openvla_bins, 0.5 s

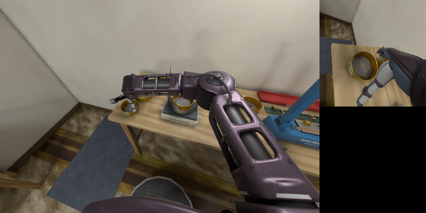R -150 -13 564, 2 68 74, -45 -65 61, 81, tips 13 -30 91, 18 108 91, 3 108 93, -11 109 89, -26 104 71. Base. Head 11 50. Camera 490, 0 -65 -76

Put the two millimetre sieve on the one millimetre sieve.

113 134 146 128 124 125 255 128 128 128 128 128 128 128 128 128 128 128 128 128 128 128 128 128 128 128 128
